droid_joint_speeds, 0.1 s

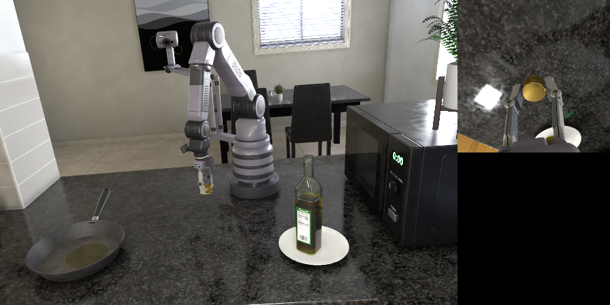R joints -15 37 128 -2 21 -88, 315 80 1049, -9 -4 -100, -96 -26 10, 32. Camera 964 893 1522, -64 -69 -33, -71 70 -8

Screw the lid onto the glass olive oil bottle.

[-0.64, -0.34, -0.20, 0.01, 0.56, -0.64, 1.00]
